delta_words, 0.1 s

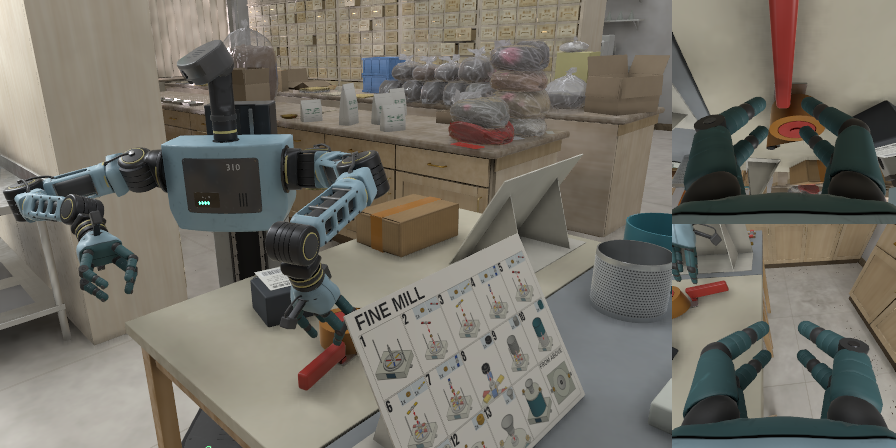R -438 432 932, 53 46 -71, -80 0 -60, 29, tips 19 -23 131, 19 22 131, -19 23 131, -19 -23 131. L -28 504 875, 23 91 36, -84 0 54, 36, tips 19 26 131, 19 -27 131, -19 -26 131, -19 26 131. Base. Camera 1396, -1 33 95, 100 3 0

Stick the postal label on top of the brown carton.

R left 1 near 1 tipaway 0 open 1t500500501i500500500m500500500r500500500 L left 1 near 1 tipaway 0 open 1t500500500m500499500r500500500 B483507499
